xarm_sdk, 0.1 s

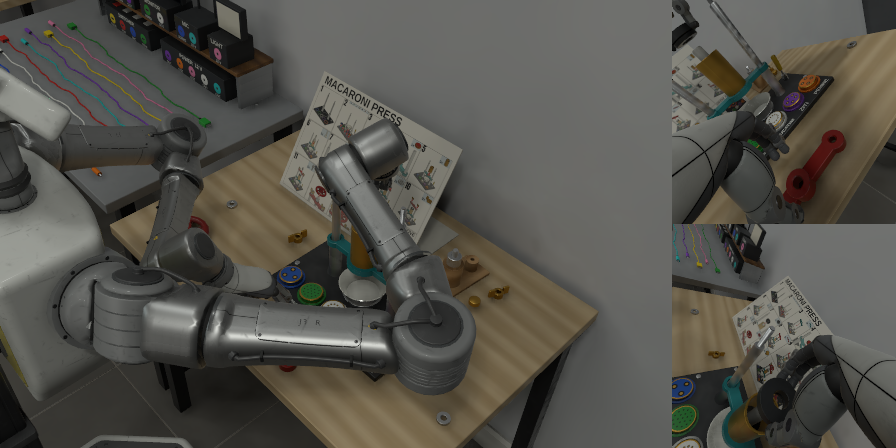R 604 -168 1020, -1 0 -100, 77 64 0, 51, tips 13 15 134, 26 82 135, 7 82 135, -11 47 60. L 374 -111 815, 0 0 -100, -93 36 0, 66, tips 12 -10 134, 26 -92 135, 6 -92 135, -11 -43 71. Base. Camera -134 -847 1869, 52 53 -67, 73 -68 2
right.set_servo_cartesian([603.6, -167.6, 1020.2, -179.9, -0.4, 130.1])
right.set_gripper_position(418)
right.move_thumb(12.7, 14.8, 133.9)
right.move_index(26.0, 82.4, 135.1)
right.move_middle(7.1, 81.7, 135.2)
right.move_ring(-10.9, 46.8, 60.5)
left.set_servo_cartesian([373.9, -110.5, 815.3, 179.9, -0.1, -111.1])
left.set_gripper_position(543)
left.move_thumb(11.9, -9.6, 133.9)
left.move_index(25.6, -92.2, 135.3)
left.move_middle(6.3, -91.9, 135.1)
left.move_ring(-10.6, -43.3, 71.3)
base.move(0.0, 0.0, 0.0)

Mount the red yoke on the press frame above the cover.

right.set_servo_cartesian([603.3, -168.6, 1011.3, -180.0, -0.2, 130.1])
right.set_gripper_position(298)
right.move_thumb(15.7, 37.8, 129.9)
right.move_index(24.7, 70.0, 133.1)
right.move_middle(6.9, 71.5, 132.9)
left.set_servo_cartesian([373.5, -110.5, 815.3, 179.9, -0.1, -111.1])
left.move_thumb(12.0, -9.2, 133.9)
left.move_index(25.5, -91.5, 135.3)
left.move_middle(6.3, -91.7, 135.2)
left.move_ring(-10.6, -43.5, 71.2)
base.move(0.1, 0.0, 0.0)
